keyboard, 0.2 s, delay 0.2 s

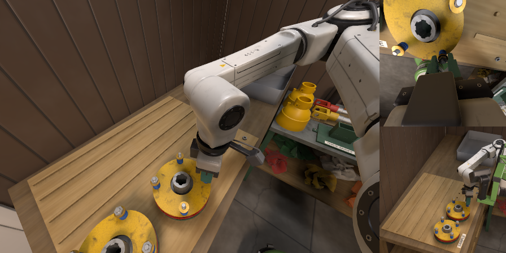R 49 360 189, 0 100 0, 27 0 96, 25. Base. Camera 1305, 0 70 72, 100 0 0

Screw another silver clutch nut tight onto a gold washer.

> x25
